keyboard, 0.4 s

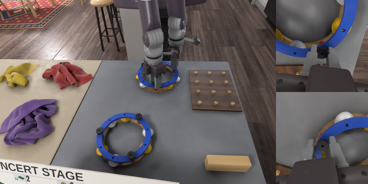R 22 540 581, 0 100 0, -49 0 87, 33. L 126 542 697, 0 100 0, 34 0 94, 23. Base. Camera 592, -7 71 70, 99 10 0

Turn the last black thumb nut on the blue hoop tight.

R> q2 L> x10
